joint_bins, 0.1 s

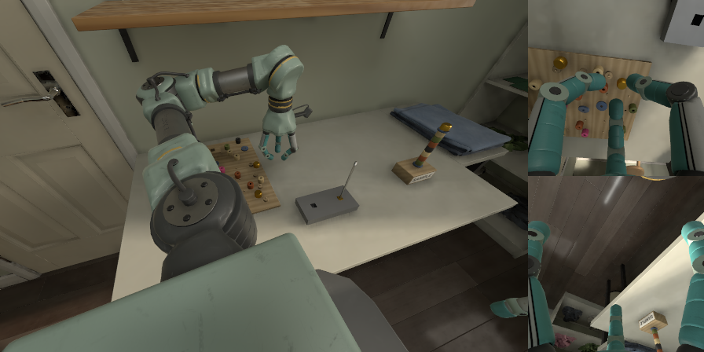R joints 116 18 -102 100 -96 99 138, 451 -34 227, 0 0 -100, 0 100 0, 142, tips 0 -82 147, 71 41 147, -71 41 147. L joints 101 99 -87 123 -129 127 -78, 276 502 157, 0 0 -100, 54 -84 1, 28, tips 0 22 146, 19 -11 147, -19 -11 147. Torso joints 254. Base. Head 67 46. Camera 55 77 551, 27 64 -72, 92 -38 0

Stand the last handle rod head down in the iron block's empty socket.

128 128 128 128 128 128 128 255 128 128 128 128 128 128 128 128 128 124 139 132 124 126 128 113 50 128 128 128 128 128 128 128 128 128 128 128 128 128 128 128
